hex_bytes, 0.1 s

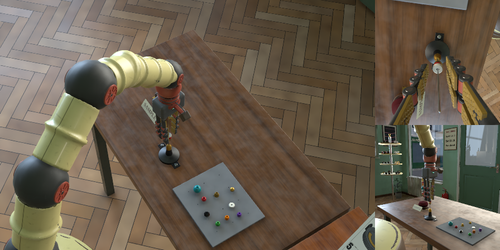R -35 1464 1047, -1 100 -1, -75 -1 -66, 32. Camera 1602, 1 81 59, 100 -2 0

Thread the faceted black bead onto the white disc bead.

86C8047FF800800800C17
